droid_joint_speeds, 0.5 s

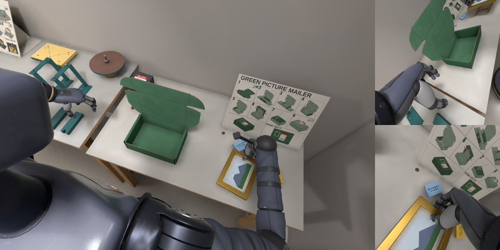R joints 11 48 -13 94 42 -75 19, 487 -407 88, -28 4 -96, 95 -11 -28, 15, tips 18 32 124, 22 62 125, 5 62 125, -12 59 121, -28 58 109. L joints 5 99 -30 128 85 -28 -5, 386 317 221, -1 0 -100, -76 65 0, 64, tips 15 -7 125, 23 -86 125, 6 -86 125, -10 -40 66, -22 -39 60. Torso joints 809. Base. Camera 81 -221 885, 51 13 -85, 32 -95 4

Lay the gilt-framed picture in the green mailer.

[0.07, 0.09, 0.06, 0.15, 0.09, -0.20, 0.06, 1.00, -0.002, 0.000, 0.001, 0.000, 0.000, 0.000, 0.000, 0.000, 0.000, 0.000, 0.000, 0.000, 0.000, 0.000, 0.000, 0.00, 0.00, 0.00, 0.00, 0.00, 0.00, 0.00, 0.34, 0.000, 0.000, 0.000, 0.000, 0.000, 0.000, 0.000, 0.000, 0.000, 0.000, 0.000, 0.000, 0.000, 0.000, 0.000, 0.000, 0.000, 0.000, 0.000]
